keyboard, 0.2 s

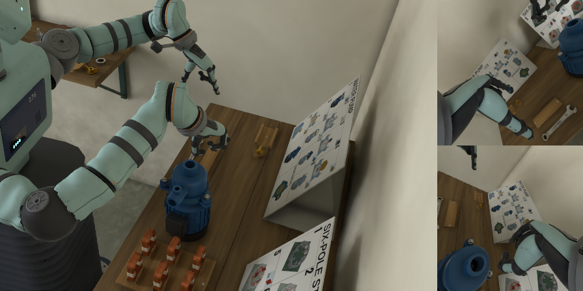R 30 671 721, 0 100 0, 90 0 43, 11, tips 14 23 91, 14 56 92, 5 36 62. L 2 670 978, 0 100 0, -93 0 36, 60, tips 13 11 103, 12 -89 104, 5 -36 62. Base. Camera 938, 5 67 74, 100 -8 0

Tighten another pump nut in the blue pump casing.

R> d2 f6 s15 q8 L> x1
